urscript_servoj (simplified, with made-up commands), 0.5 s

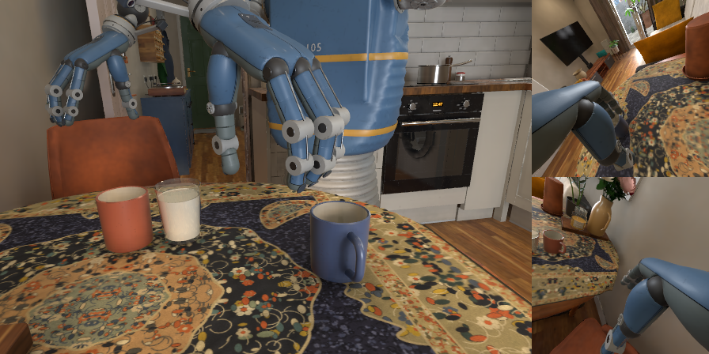R joints 141 12 -2 118 -2 18 -11, 680 -337 173, 5 1 -100, 100 0 5, 154, tips 26 -17 196, 37 167 198, 7 168 200, -22 168 194. L joints 108 11 45 69 93 86 -45, 804 272 150, 2 4 -100, -12 -99 -4, 106, tips 27 -9 198, 37 -140 200, 7 -140 199, -22 -141 194. Torso joints 261. Camera 1172 543 276, -77 -56 -30, -58 81 -3
right: servoj([2.4651, 0.2095, -0.0419, 2.0651, -0.0262, 0.3107, -0.1867])
right: rq_move(0)
right: set_thumb([0.026, -0.017, 0.196])
right: set_index([0.037, 0.167, 0.198])
right: set_middle([0.007, 0.168, 0.200])
right: set_ring([-0.022, 0.168, 0.194])
left: servoj([1.8841, 0.1899, 0.7874, 1.2053, 1.6274, 1.5070, -0.7902])
left: rq_move(80)
left: set_thumb([0.027, -0.009, 0.198])
left: set_index([0.037, -0.140, 0.200])
left: set_middle([0.007, -0.140, 0.199])
left: set_ring([-0.022, -0.141, 0.194])
set_torso([0.261])

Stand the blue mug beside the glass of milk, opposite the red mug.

right: servoj([2.4646, 0.2074, -0.0426, 2.0648, -0.0250, 0.3111, -0.1864])
right: set_index([0.037, 0.167, 0.199])
left: servoj([1.8799, 0.3034, 0.7516, 1.2083, 1.7012, 1.5849, -0.6595])
left: set_index([0.037, -0.141, 0.200])
left: set_middle([0.007, -0.141, 0.199])
left: set_ring([-0.022, -0.142, 0.194])
